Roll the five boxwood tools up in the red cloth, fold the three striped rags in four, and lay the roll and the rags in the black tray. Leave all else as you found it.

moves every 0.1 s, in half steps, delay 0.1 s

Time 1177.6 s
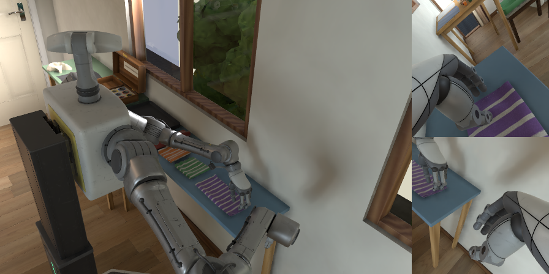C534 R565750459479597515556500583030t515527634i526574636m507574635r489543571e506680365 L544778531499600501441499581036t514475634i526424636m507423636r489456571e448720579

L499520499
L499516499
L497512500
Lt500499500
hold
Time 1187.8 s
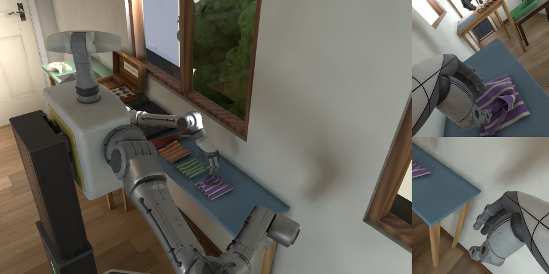C534 R565750459479597515556500583030t515527634i526574636m507574635r489543571e507680365 L512763571507599493434510575032t515473634i525425635m507425635r489457571e407720609

L495480503
hold
hold
hold
L507502493501494501500
L515506484501486501500
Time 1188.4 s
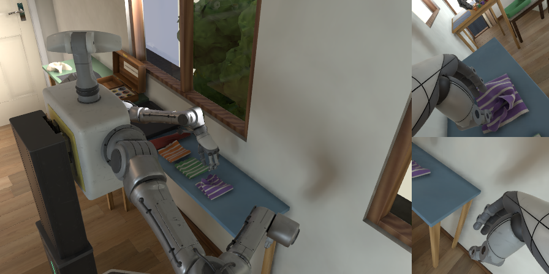C534 R565750459479597515556500583030t515527634i526574636m507574635r489543571e507680365 L512760572504600496436506576032t515473634i525425635m507425635r489457571e410717611

L527512473501478501500
L533518465503470503500
L537524464503468503500
L538528467503468503500
L538534469503470503500
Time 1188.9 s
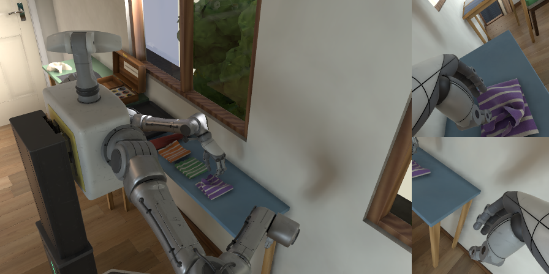C534 R565750459479597515556500583030t515527634i526574636m507574635r489543571e507680365 L519764565502600498421503561032t515473634i525425635m507425635r489457571e415723603

L535542472503472500500
L527544479503476500500
L519544485503482500500
L507534493501490499500
L494526500
